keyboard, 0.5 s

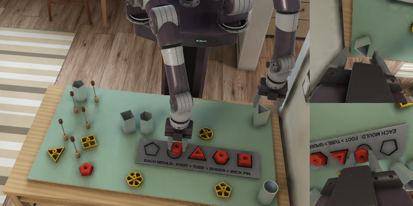R 82 1101 729, -2 99 -13, -99 0 14, 41. L 430 1042 879, -1 100 0, -98 -1 19, 74. Base. Camera 2018, 0 76 65, 100 0 0

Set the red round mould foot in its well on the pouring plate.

R> a8 f15 w1 x10
